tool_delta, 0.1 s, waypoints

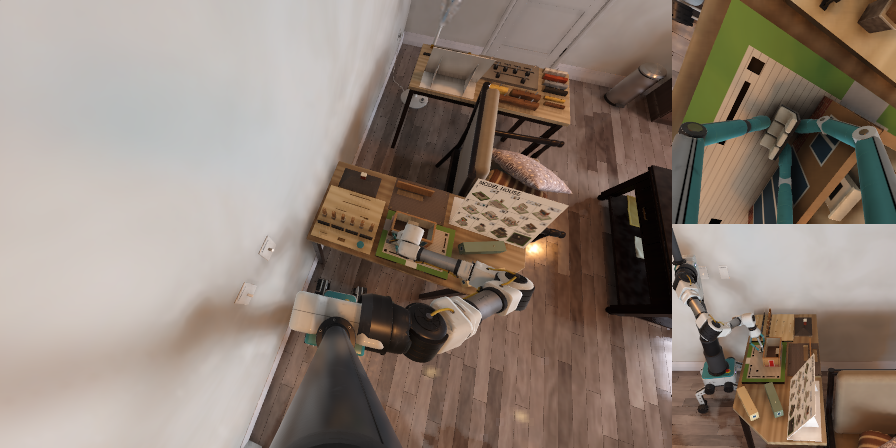R 334 1179 351, 6 98 18, 33 -19 92, 29, tips 0 -25 200, 15 11 198, -16 11 198. Base. Camera 1212, 0 93 36, 100 1 0

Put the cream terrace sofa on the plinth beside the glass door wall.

R500500499500499500513t500495500i508503501m494502501 B500500500
